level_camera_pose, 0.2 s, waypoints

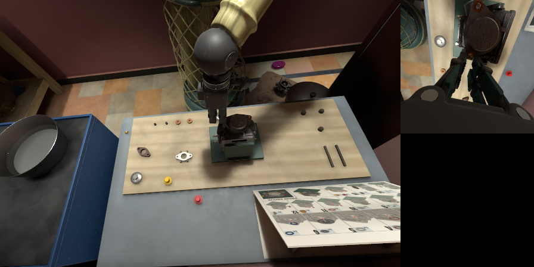R 4 489 324, 0 100 0, -11 0 -99, 14. Camera 670, -9 87 48, 99 10 0
R501622331500600500489500401014

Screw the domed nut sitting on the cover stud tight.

R501622329500600500535500406014
